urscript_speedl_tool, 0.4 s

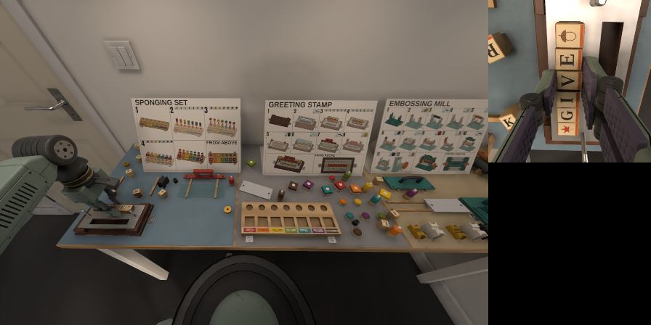R -425 482 268, 1 100 1, 0 1 -100, 25. Base. Head 0 46. Camera 540, 0 72 70, 100 0 0

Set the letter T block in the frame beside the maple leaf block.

speedl(in_tool([0.024, -0.004, -0.085, 0.00, 0.00, 0.05]), a=5)
rq_move(180)
set_base([0.000, 0.000, 0.000])
set_head([0.00, 0.00])
